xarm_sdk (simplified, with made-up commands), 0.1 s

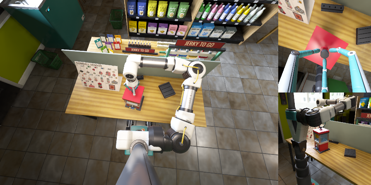R 383 58 329, 0 0 -100, -27 -96 0, 38, tips 0 -25 199, 22 13 200, -22 13 200. Base. Camera 59 -3 1126, 36 1 -93, 3 -100 0
arm.set_servo_cartesian([383.1, 57.6, 328.7, 179.9, 0.2, -15.7])
arm.set_gripper_position(187)
arm.move_thumb(0.0, -25.1, 199.2)
arm.move_index(22.4, 13.3, 200.0)
arm.move_middle(-22.2, 13.0, 199.8)
base.move(0.0, 0.0, 0.0)

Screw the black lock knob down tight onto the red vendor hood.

arm.set_servo_cartesian([383.2, 57.5, 328.5, 180.0, 0.0, 16.7])
arm.set_gripper_position(186)
arm.move_thumb(0.0, -24.7, 199.2)
arm.move_index(22.6, 13.3, 200.0)
arm.move_middle(-21.5, 12.8, 199.8)
base.move(0.0, 0.1, 0.0)
